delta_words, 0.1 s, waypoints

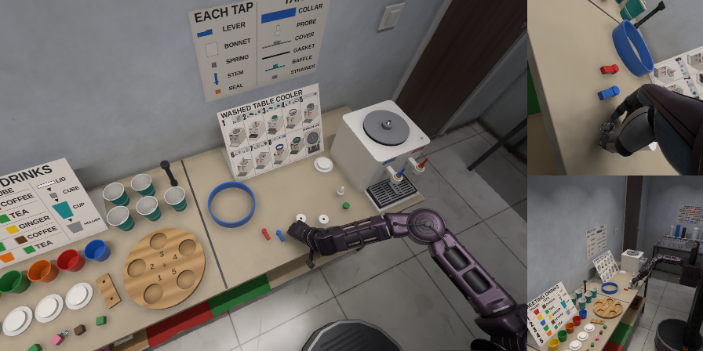R 141 971 344, 12 98 17, -81 0 58, 16, tips 13 19 104, 13 59 105, 5 37 62, -8 34 56, -17 33 50. Base. Camera 988, 2 85 53, 100 -2 0

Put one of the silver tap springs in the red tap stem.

R right 1 down 1 tipaway 0 close 2t500502500i500498500m499500500r500500500l500500500 B500499500
